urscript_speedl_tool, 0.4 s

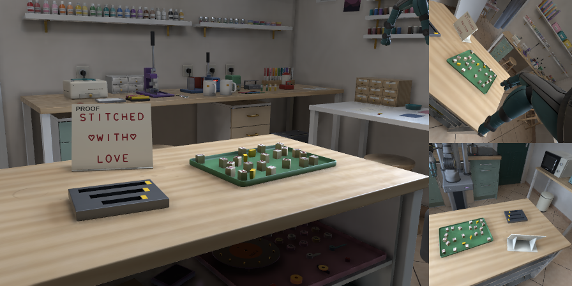R 389 -19 874, 0 100 0, -52 0 85, 81, tips 13 -10 103, 18 89 104, 3 90 105. Base. Camera 307, 0 22 97, 100 -1 0

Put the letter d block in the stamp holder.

speedl(in_tool([-0.001, 0.001, 0.000, 0.00, 0.00, 0.00]), a=5)
rq_move(27)
set_thumb([0.000, 0.000, 0.000])
set_index([-0.010, 0.000, 0.000])
set_middle([0.000, -0.093, -0.030])
set_base([0.000, 0.000, 0.000])
